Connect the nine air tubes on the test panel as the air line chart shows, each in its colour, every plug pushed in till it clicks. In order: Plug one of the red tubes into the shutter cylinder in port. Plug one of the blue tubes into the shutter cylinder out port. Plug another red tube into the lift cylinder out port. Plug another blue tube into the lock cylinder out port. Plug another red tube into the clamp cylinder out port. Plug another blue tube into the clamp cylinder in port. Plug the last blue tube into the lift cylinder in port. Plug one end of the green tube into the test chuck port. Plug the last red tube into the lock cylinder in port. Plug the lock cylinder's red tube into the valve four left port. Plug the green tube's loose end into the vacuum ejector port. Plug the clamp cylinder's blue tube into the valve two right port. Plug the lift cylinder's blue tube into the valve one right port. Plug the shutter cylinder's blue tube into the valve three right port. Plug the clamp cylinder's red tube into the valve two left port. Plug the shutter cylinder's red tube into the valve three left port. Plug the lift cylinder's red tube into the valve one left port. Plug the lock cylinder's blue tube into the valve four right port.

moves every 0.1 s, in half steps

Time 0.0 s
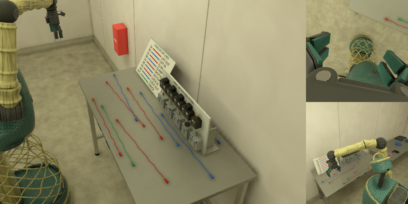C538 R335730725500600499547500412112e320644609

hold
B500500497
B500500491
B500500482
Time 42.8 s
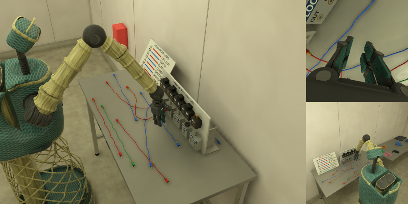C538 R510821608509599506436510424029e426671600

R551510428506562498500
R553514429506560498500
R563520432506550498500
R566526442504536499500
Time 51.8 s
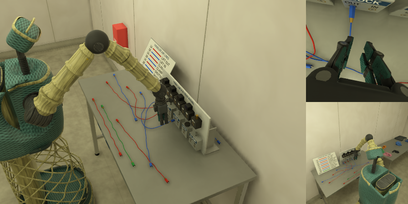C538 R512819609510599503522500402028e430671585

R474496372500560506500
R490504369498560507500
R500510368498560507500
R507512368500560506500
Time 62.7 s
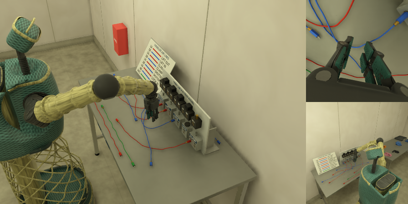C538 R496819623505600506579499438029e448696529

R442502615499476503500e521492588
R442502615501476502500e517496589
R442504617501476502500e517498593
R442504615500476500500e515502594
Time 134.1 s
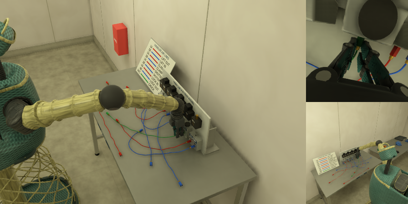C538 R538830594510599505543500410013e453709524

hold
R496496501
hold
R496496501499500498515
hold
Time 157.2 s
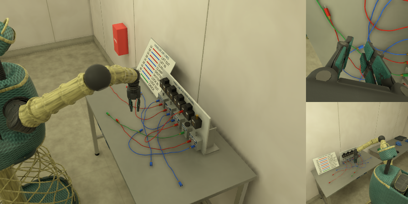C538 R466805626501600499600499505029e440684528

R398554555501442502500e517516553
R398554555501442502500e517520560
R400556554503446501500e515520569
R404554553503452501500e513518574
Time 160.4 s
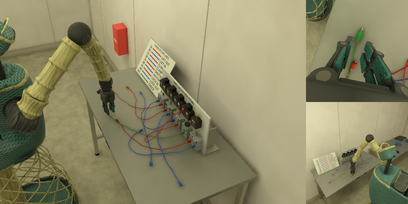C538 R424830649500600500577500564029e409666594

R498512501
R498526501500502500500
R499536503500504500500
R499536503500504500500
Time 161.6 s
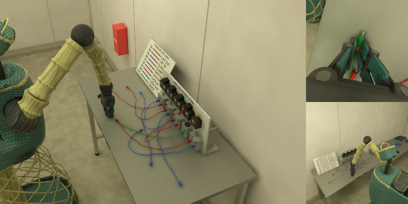C538 R423839649500600500579500562014e411672602

hold
R503488497
R508466493500502500500
R520440483500512500500
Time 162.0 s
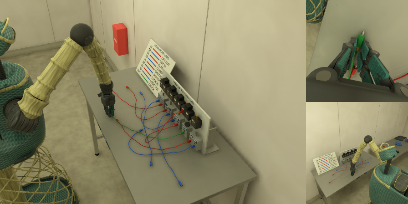C538 R424835648500600500580500560014e410669599

R536420468500526500500
R555414454500536500500
R568420443500542500500
R576430436498542501500
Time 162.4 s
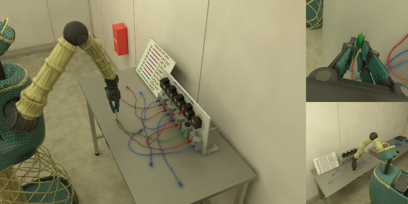C538 R435819639500600501592500540014e409659581

R578436434498542501500
R581442431498544501500
R584450428500544500500
R588458426499542498500
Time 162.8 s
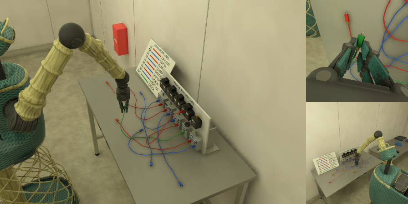C538 R455805622499600501600500505014e408654564

R590466426497542499500
R590468426497542499500
R589470424497544499500
R591470423497544499500
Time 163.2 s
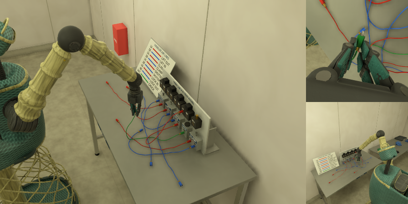C538 R475798606500600500596500472014e410653555

R592472425500542500500
R592472425499542498500
R591472423499542498500
R589468424497542499500
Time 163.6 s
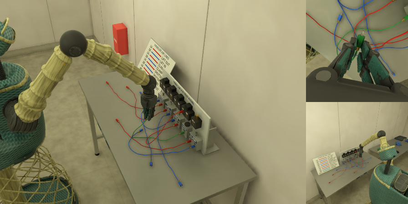C538 R492793591500600501585501447014e413655548

R589470424497542499500
R592474425499542498500
R593478429499542498500
R594486439499538498500
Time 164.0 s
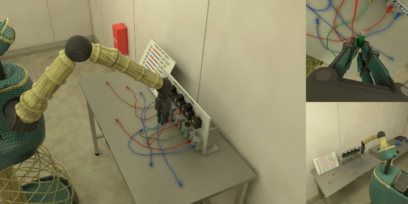C538 R512787575500600501564500423014e419659545

R592498459498532501500
R585510478498524501500
R577520491499518498500
R564522497499514496500
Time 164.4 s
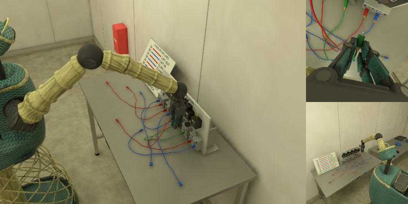C538 R533789569499600500546500411014e430670547

R550520499499510498500
R536514501499506498500
R526510502501504497500
R515506502
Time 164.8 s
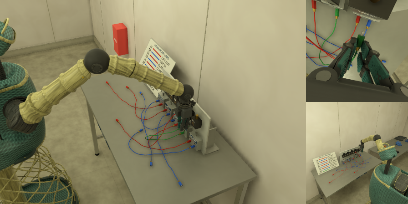C538 R541792569500600500542500409014e436678550

R506502500500502500500
hold
R497498503
hold
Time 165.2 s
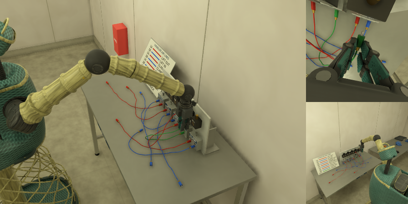C538 R541792569500600500541500409014e436678550

hold
R507500510
R514500519
R517502520
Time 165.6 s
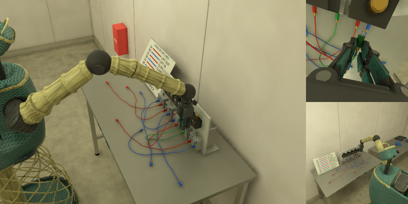C538 R543792571499600500541500409014e438680551

R516500516
R513498508499502498500
R512498505
R510498505
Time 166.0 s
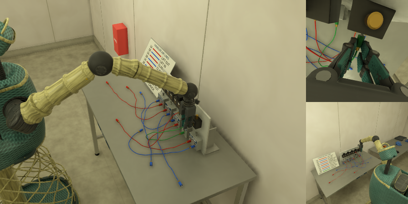C538 R546792573500600500541500409014e439683553

R510498505
R510498505
R511498507
R514498506
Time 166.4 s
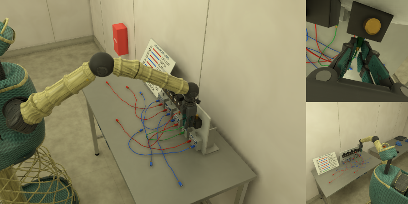C538 R548792573499600499541500409014e440684554

R515498508
R513498507501500497500
hold
R505498503
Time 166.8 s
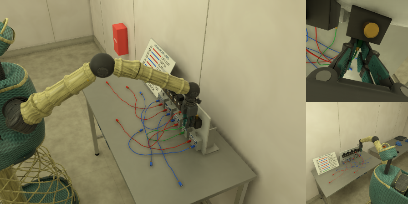C538 R548792574499600499541500409014e441686554

R497500499
hold
R496498499
hold
hold
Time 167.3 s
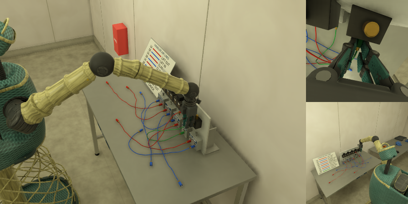C538 R548793574500600500541500409014e440684554

hold
hold
hold
R496498501500500500515
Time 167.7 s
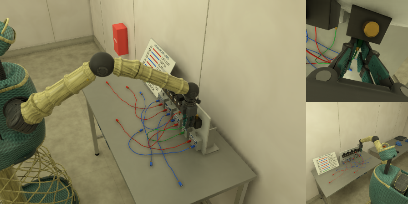C538 R548793574500600500541500409014e440684554

hold
hold
hold
R495492497
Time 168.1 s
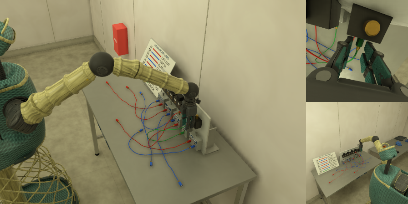C538 R548792574500600500541500409029e440684554

R483472493
R460454492500498500500
R423448501500494500500
R395458514500488500500
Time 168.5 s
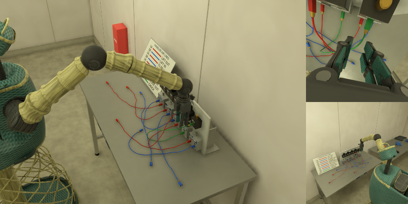C538 R536784573501600500543500410029e433674551

R386486531500486500500
R388516545499486503500
R396538558499486503500
R401548565501484502500
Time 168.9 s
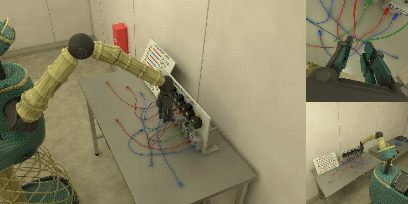C538 R515787581501600500552499414029e420661553

R401550567501484502500
R405554563501486502500
R407558565500486500500
R412566561500488500500
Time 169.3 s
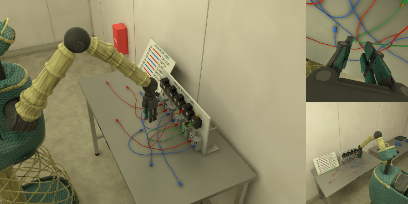C538 R495799595501600500561499421029e414657561

R419576557501490502500
R431582549501492502500
R446586536
R460582527
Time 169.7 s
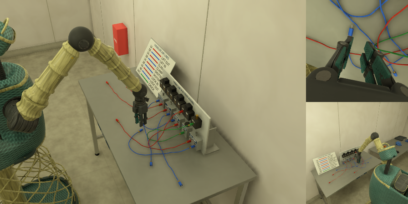C538 R478819606500600499565499424029e416662572

R472568519
R479552513
R486536509
R492522507
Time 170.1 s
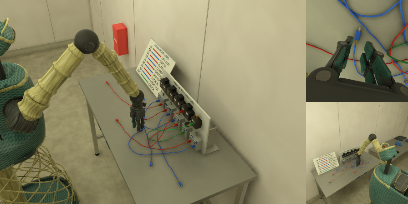C538 R474829609500600500565500424029e420668578

R495510504
hold
hold
R500512500500498500500
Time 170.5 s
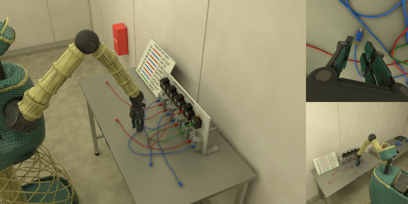C538 R474830609500600500565500424029e421668579

R500526500500496500500
R500536500500496500500
R500536500500496500500
R500528500
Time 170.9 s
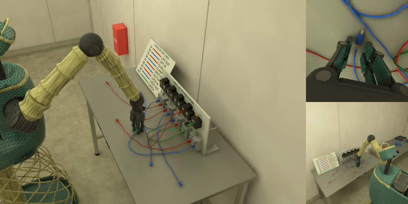C538 R474838609500600500568500426029e425673581

R500518500
hold
R498502501
hold
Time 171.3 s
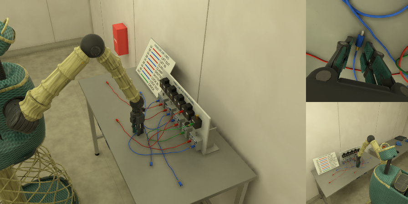C538 R474839609500600500568500426029e426675581

R500500500500498500500
hold
hold
R498498501500500500471
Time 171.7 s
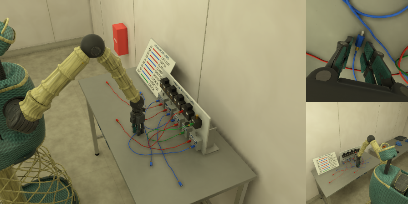C538 R474840609500600500568500427028e426675581

hold
hold
R500500500
R500496500
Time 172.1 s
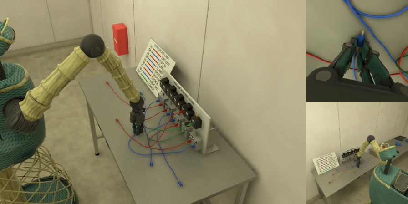C538 R474839609500600500568500427014e426675581

R505478503
R511454507500502500500
R519424515500508500500
R527402519500514500500
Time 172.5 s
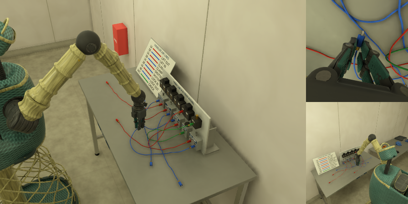C538 R477827611500600500565500424014e422669579

R527390519500518500500
R524384518500518500500
R524386518500518500500
R530388522500518500500
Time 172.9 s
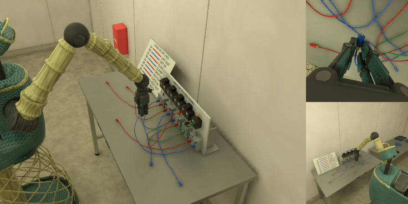C538 R483802615501600500554500416014e410658577

R542398527500518500500
R555412535500518500500
R567450540501514502500
R576488543500510500500
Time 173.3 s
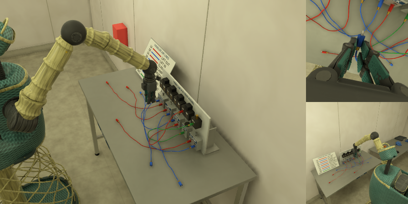C538 R493787621500600500545500411014e407657579

R573514540
R563522533500502500500
R548520525500502500500
R538516520
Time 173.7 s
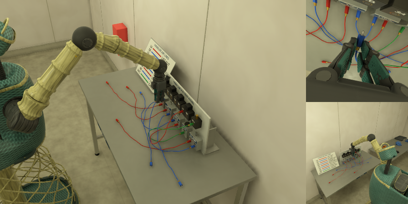C538 R508791629499600500542500409014e417667585

R528512516501502497500
R520508510
R508504506
hold
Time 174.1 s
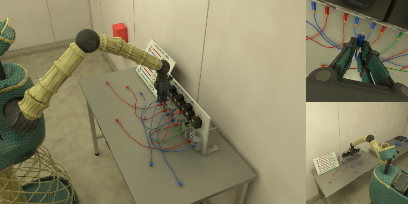C538 R512792631500600501542500409014e420671586

hold
R500498500
R501498502
R507500508
R512502517
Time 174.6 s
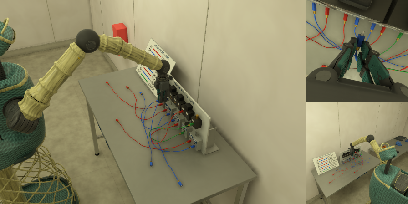C538 R513792632500600501542500409014e420671587

R514502519
R517502514
R515500508
R513498507
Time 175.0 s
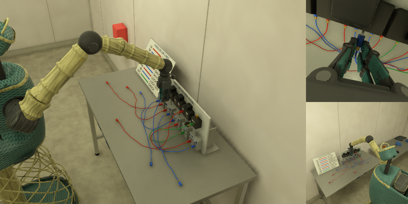C538 R516793635500600500542500409014e422675589

R510498505
R510500505499502498500
R510500505
R513500507
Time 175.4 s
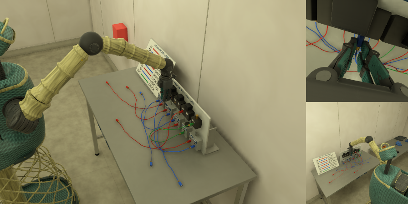C538 R517793636500600500541500409014e423676590

R514500506
R514500506
R512500505
hold
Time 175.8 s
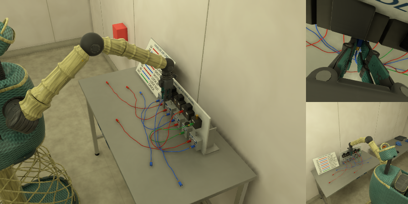C538 R519792636500600500541500409014e424678590

R505500503
R499500498501500497500
R497500499
hold
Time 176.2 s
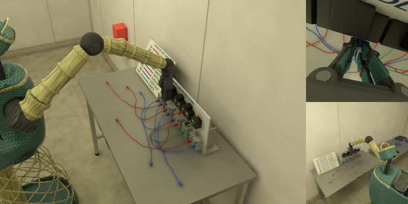C538 R519793636500600500541500409014e424676590

hold
R498498501500500500515
hold
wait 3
R497498499
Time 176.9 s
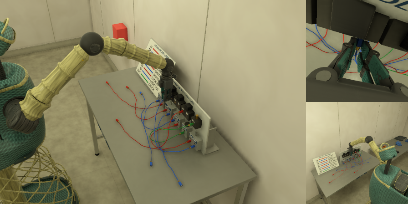C538 R519793636500600500541500409020e424676590

hold
hold
R493488498
R480468490
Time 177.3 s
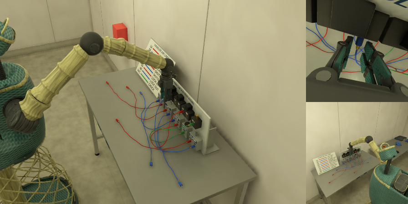C538 R518792636500600500541500409029e423675589

R464452465500510500500
R449448430500528500500
R454462399500542500500
R475482380501550502500
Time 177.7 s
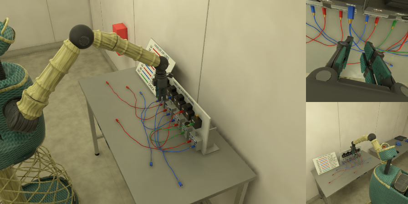C538 R509782622501600500524500403029e413663583

R500502372501554502500
R518514371499554503500
R527518372498552501500
R529518373498552501500
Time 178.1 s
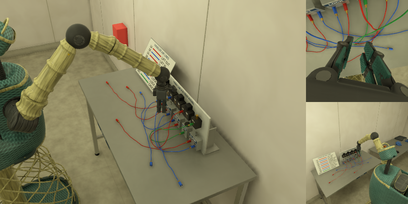C538 R512784595501600501484501401029e413660575

R532520375498552501500
R535520376500550500500
R534520374500550500500
R531520373498552501500
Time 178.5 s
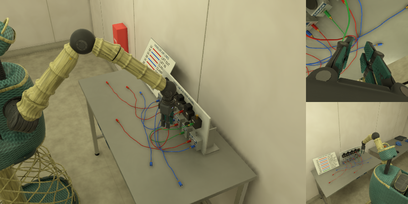C538 R518788571500600501452501412029e419663567

R530520375498552501500
R531520377497550499500
R533526379497548499500
R530536382500546500500
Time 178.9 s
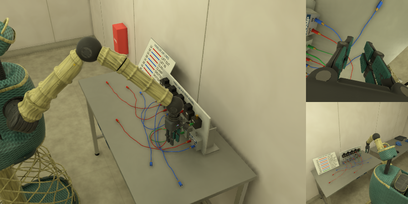C538 R526793540500600500420500440029e428670559

R527558393500538500500
R524582411499528498500
R518598436497516499500
R512600457497506499500
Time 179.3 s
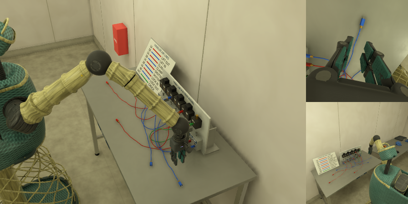C538 R532810520499600501409500460029e439682550

R507590470
R504574478
R502556485
R501538491
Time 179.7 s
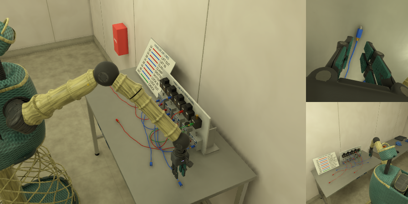C538 R533827514499600500408500460029e446692546

R501522496
hold
hold
hold
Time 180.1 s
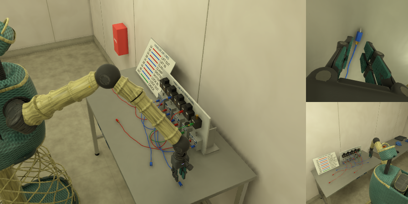C538 R533830513500600500408500460029e447694545

hold
hold
R499498503
hold
hold
